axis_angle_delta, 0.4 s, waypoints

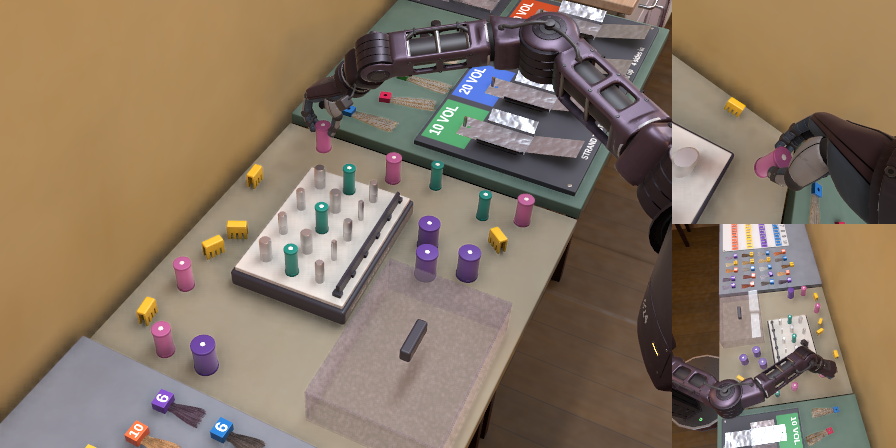R 573 -485 93, 0 0 -100, 84 -55 0, 21, tips 13 23 104, 20 56 105, 5 57 105, -8 33 52, -17 33 47. Base. Camera 492 725 1049, 4 -71 -70, -100 -4 -1

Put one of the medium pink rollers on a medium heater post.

position: 1.6 8.4 4.8; rotation: 0.18 0.84 0.51 0.1; gripper: 0.7; thumb: 0.1 1.3 -0.4; index: -0.1 -0.8 -0.2; middle: 0.0 -0.6 -0.2; ring: 0.0 0.0 -0.2; little: 0.0 0.1 -0.3
base: 0.0 0.0 0.0
